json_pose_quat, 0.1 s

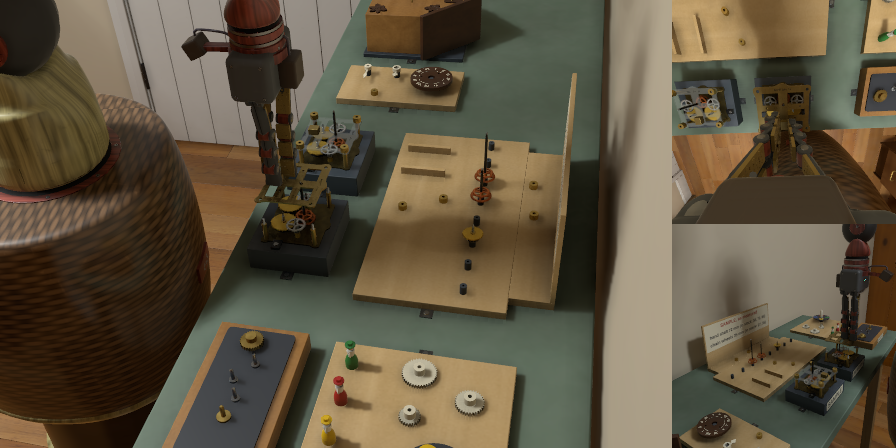R 321 10 114, -1 0 -100, -19 -98 0, 11. Camera 499 -851 744, -10 76 -64, 100 6 -8
{"arm": {"position": [0.321, 0.010, 0.114], "rotation": [0.001, -0.996, 0.094, 0.003], "gripper": 0.011}}

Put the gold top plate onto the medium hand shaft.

{"arm": {"position": [0.320, 0.010, 0.112], "gripper": 0.000}}
